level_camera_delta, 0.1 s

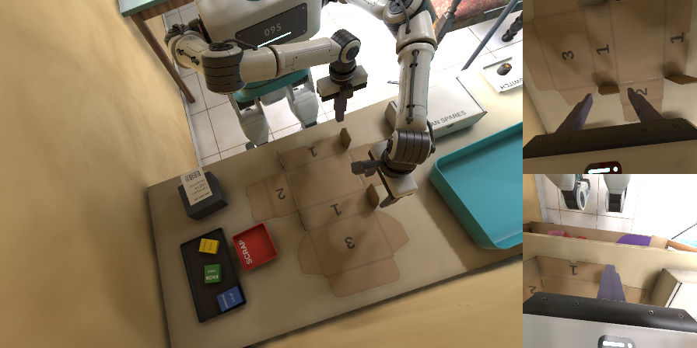R 122 773 483, 4 99 -13, 96 0 28, 0. L 196 752 230, 0 100 0, -28 0 96, 84. Base. Camera 846, -16 92 36, 99 17 0

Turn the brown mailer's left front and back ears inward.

R500500500 L500500501 B500500500
